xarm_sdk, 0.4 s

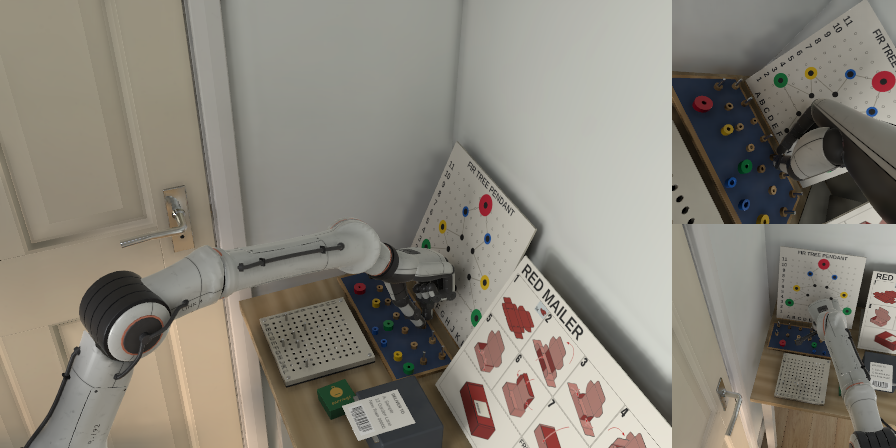R 776 -207 41, 5 -26 -97, 99 -13 8, 0, tips 21 53 177, 23 78 179, 9 62 97, -14 57 86, -31 57 78. Base. Camera -246 -789 1169, 63 48 -61, 60 -80 -2
arm.set_servo_cartesian([776.3, -207.2, 40.7, 175.0, 14.3, 81.5])
arm.set_gripper_position(0)
arm.move_thumb(20.9, 53.3, 177.1)
arm.move_index(22.9, 78.0, 179.3)
arm.move_middle(9.2, 61.6, 97.0)
arm.move_ring(-13.6, 57.3, 86.1)
arm.move_little(-30.6, 57.4, 77.9)
base.move(0.0, 0.0, 0.0)

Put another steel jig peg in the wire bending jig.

arm.set_servo_cartesian([775.8, -207.4, 40.6, 175.0, 14.3, 81.5])
arm.set_gripper_position(22)
arm.move_thumb(20.9, 48.0, 177.1)
arm.move_index(21.9, 85.2, 179.2)
arm.move_middle(9.2, 61.1, 101.3)
arm.move_ring(-14.0, 57.7, 90.2)
arm.move_little(-30.1, 56.9, 79.5)
base.move(-0.1, 0.0, 0.0)
